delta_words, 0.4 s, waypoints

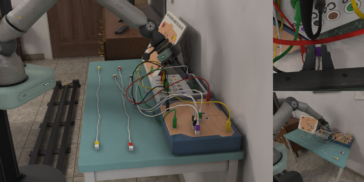R 170 444 1184, 59 77 -24, 38 0 93, 11. Base. Camera 567, -1 39 92, 100 3 0

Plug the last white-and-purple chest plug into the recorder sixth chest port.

R left 15 down 13 near 22 tipaway 0 close 11 B500500500
